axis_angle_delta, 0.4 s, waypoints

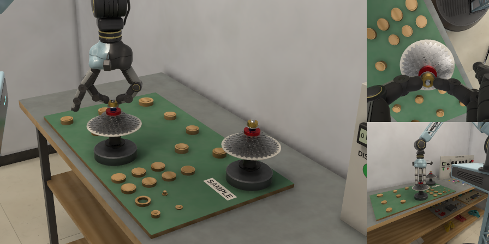R 431 363 182, -1 1 -100, -96 27 1, 18, tips 0 -21 158, 30 97 176, 0 20 160, -30 102 173. Camera 300 -976 740, 22 88 -42, 97 -24 1

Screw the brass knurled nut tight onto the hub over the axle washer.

position: 0.1 0.1 -0.1; rotation: -0.02 0.01 -1.00 45.7; gripper: 0.3; thumb: 0.0 1.3 -0.7; index: 0.0 -0.1 0.0; middle: 0.0 -2.4 -1.4; ring: 0.0 -0.5 0.2
